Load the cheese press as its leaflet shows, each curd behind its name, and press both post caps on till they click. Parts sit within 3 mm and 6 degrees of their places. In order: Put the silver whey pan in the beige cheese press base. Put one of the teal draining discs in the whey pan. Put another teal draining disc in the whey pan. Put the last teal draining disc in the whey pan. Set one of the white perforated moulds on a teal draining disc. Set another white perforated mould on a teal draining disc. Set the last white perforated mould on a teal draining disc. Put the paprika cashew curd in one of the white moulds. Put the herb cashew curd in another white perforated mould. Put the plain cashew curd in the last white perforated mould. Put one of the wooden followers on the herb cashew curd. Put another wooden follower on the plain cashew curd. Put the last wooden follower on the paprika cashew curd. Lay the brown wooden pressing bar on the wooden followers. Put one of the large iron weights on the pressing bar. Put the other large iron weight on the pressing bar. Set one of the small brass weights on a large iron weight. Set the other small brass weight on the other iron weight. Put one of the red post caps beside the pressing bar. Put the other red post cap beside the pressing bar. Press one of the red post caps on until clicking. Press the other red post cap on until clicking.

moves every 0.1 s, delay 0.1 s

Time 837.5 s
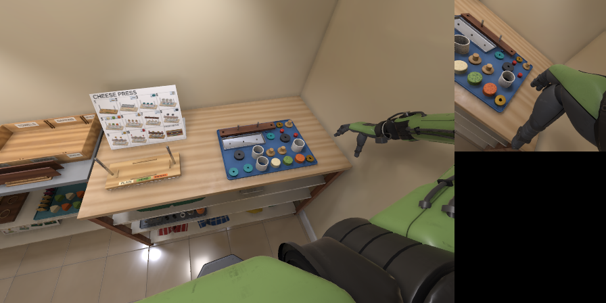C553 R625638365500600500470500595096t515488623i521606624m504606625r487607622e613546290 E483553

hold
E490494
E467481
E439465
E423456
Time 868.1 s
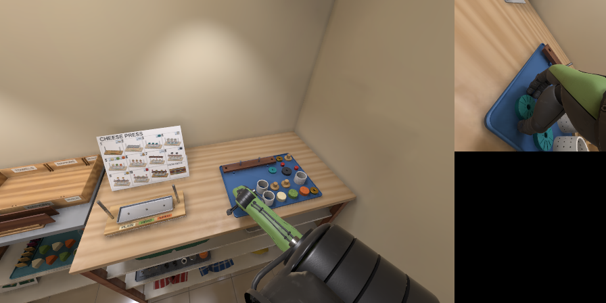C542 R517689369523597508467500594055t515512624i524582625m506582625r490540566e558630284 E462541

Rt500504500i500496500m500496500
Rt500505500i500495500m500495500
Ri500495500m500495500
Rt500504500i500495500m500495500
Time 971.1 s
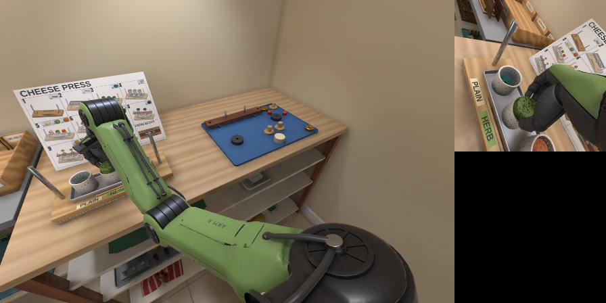C542 R403596344502600505406500533041t515517624i524573626m507573625r490541561e466593298 E462541

Rt500496500i500507500m500507500r500499502
Ri500506500m500506500r500499503
Rr500499504
hold
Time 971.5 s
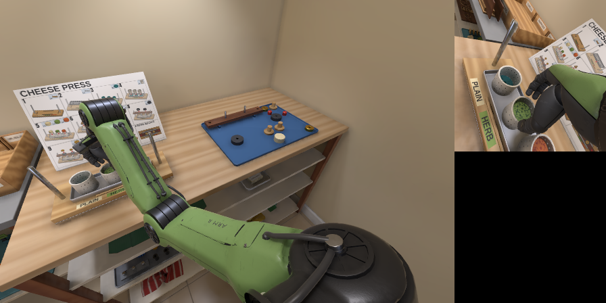C542 R403596344502600505406500533053t515513624i524580626m507580625r490540563e466593298 E462541

Rr500500502
R500494500500501501500
R501485500500502501500
R510476505500506503500
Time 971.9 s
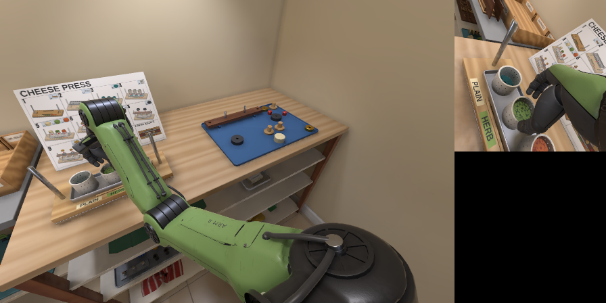C542 R403594344501600505406499534054t515512624i524581626m507581625r490540566e465592298 E462541

R525471514501512505500
R540474523501517506500
R550483529501519505500
R555492533501520503500
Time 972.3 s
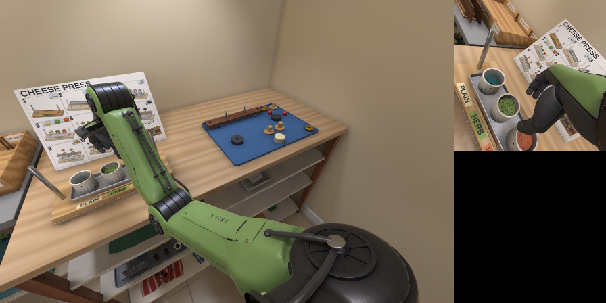C542 R415583351495600507414492551054t515512624i524581626m507581625r490540566e471594305 E462541

R556497534502520502500
R557501534503520501500
R557503533504519501500
R557505532504519500500
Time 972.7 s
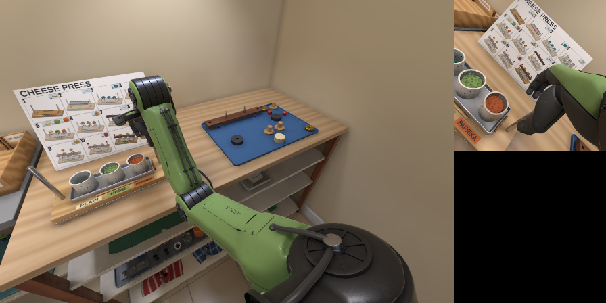C542 R438583365494599512433487573054t515512624i524581626m507581625r490540566e486599315 E462541

R557506531504518499500
R558506529504518497500
R559507528503518496500
R559507527502518496500
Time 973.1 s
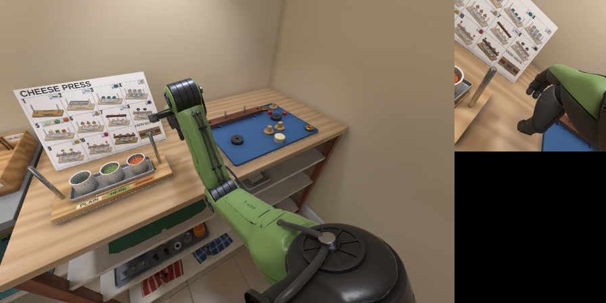C542 R462585377500598518454484587054t515512624i524581626m507581625r490540566e504603322 E462541

R560507526502518495500
R560506525501518495500
R560506524501519495500
R561506523500520496500
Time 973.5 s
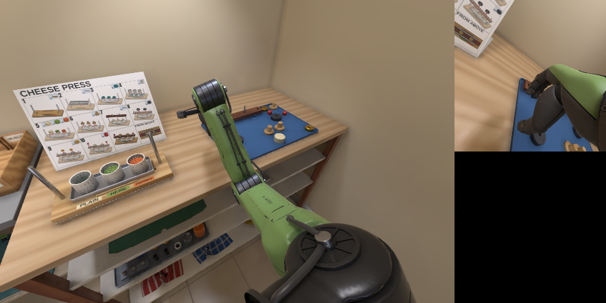C542 R487588388511598519477484596054t515512624i524581626m507581625r490540566e522602327 E462541

R562506523499520496500
R562505521499521496500
R562505520498522497500
R562506518498523499500
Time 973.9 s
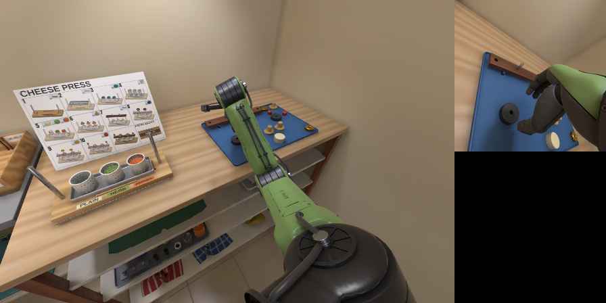C542 R512590397520597513506486599054t515512624i524581626m507581625r490540566e539598330 E462541

R563506517498525500500
R561507514498526501500
R557508512498526503500
R551510510499526504500
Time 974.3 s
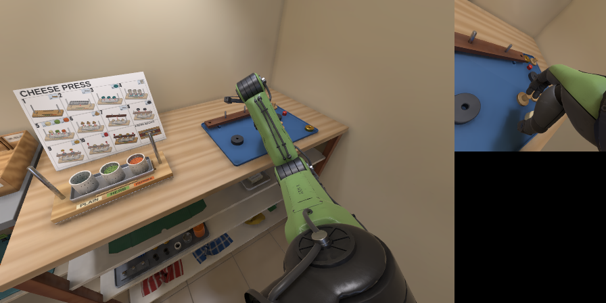C542 R538593404522598501541490591054t515512624i524581626m507581625r490540566e551591331 E462541

R546513507499526505500
R538517505499525506500
R529521503499523506500
R518523502499517505500
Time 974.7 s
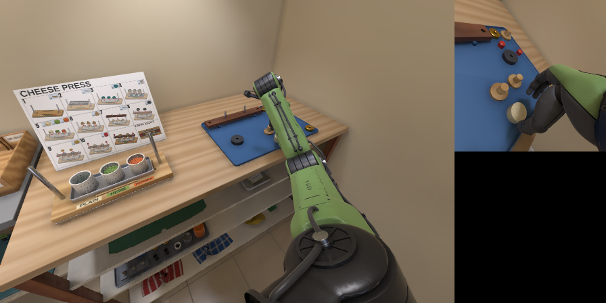C542 R555599407512599492572497570054t515512624i524581626m507581625r490540566e555587332 E462541

R508522500499511502500
R502517499500505501500
hold
R500502500
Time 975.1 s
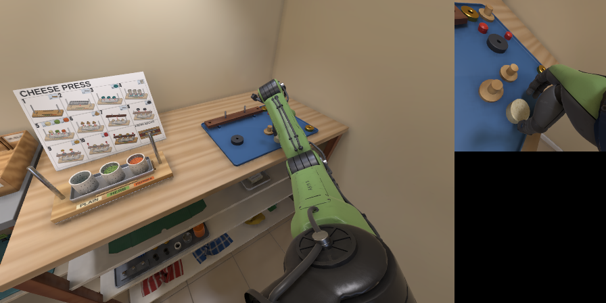C542 R559607407507599490581500559054t515512624i524581626m507581625r490540566e555588331 E462541

hold
R500500500500500500500
R499503500
R499508500500501500500
R499513500
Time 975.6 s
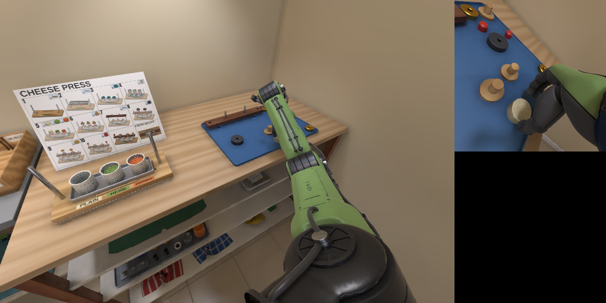C542 R559608407507599490581500558054t515512624i524581626m507581625r490540566e555589331 E462541

R500514500500501500500
R500511500500501500500
hold
hold
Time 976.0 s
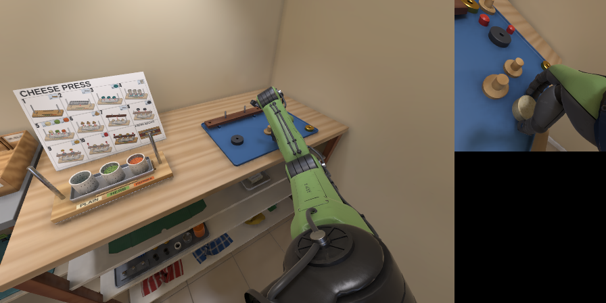C542 R559613407507599490582500557054t515512624i524581626m507581625r490540566e555591330 E462541

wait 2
Rt500504500i500496500m500496500
Rt500505500i500495500m500495500
Rt500505500i500495500m500495500
Rt500504500i500494500m500495500
